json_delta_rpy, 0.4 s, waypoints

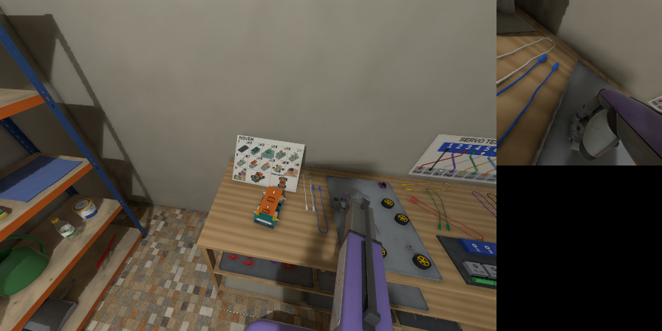R 757 -233 819, 0 0 -100, 98 -21 0, 18, tips 15 30 121, 24 61 123, 6 64 123, -9 29 72, -17 30 62. Base. Camera 39 184 1680, 75 13 -65, 17 -99 0

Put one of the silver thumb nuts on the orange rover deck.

{"arm": {"position": {"x": -4.6, "y": 16.7, "z": 15.4}, "rotation": {"roll": 0.0, "pitch": 0.1, "yaw": 2.5}, "grip": 0.03, "thumb": {"thumb_x": 0.7, "thumb_y": 12.5, "thumb_z": -4.3}, "index": {"index_x": -0.8, "index_y": -4.7, "index_z": -1.6}, "middle": {"middle_x": -0.1, "middle_y": -7.5, "middle_z": -2.5}, "ring": {"ring_x": 0.2, "ring_y": -1.3, "ring_z": -6.6}, "little": {"little_x": 0.3, "little_y": 0.7, "little_z": -3.8}}, "base": {"forward": -0.2, "left": 0.2, "turn_left": 0.0}}
